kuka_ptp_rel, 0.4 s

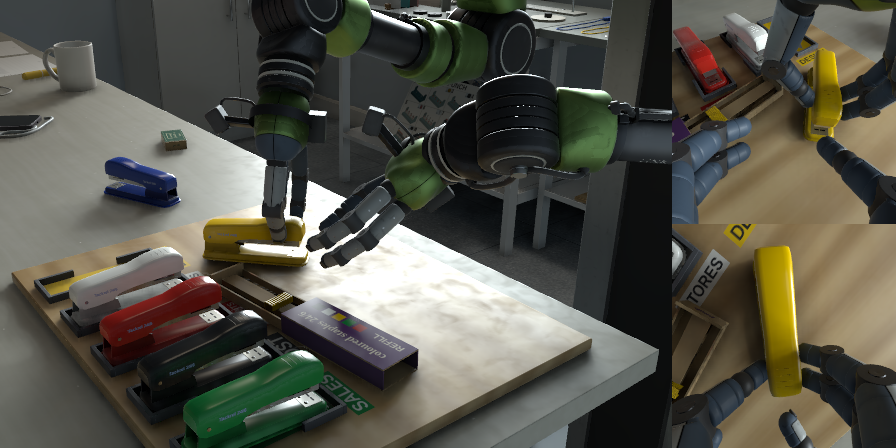R joints -5 -8 119 21 -80 141, 445 -160 810, -1 -8 -100, -70 -71 6, 20, tips 0 -19 145, 12 18 146, -12 18 147. L joints -31 -13 109 51 -63 49, 428 -93 813, 63 -48 -61, -64 -77 -6, 54, tips 0 36 146, 12 -35 147, -12 -35 147. Torso joints 588. Camera 873 525 1160, -54 -74 -40, -80 59 -1

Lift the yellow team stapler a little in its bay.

R: PTP_REL {A1 0.01, A2 0.10, A3 -0.17, A4 0.15, A5 -0.07, A6 -0.23}
R: GRIP(21.1)
R: SET_thumb({thumb_x 0.0, thumb_y -23.3, thumb_z 10.1})
R: SET_index({index_x 0.0, index_y 18.3, index_z 6.5})
R: SET_middle({middle_x 0.0, middle_y 20.0, middle_z 7.6})
L: PTP_REL {A1 -0.60, A2 2.34, A3 -4.53, A4 0.65, A5 1.83, A6 -1.51}
L: GRIP(54.1)
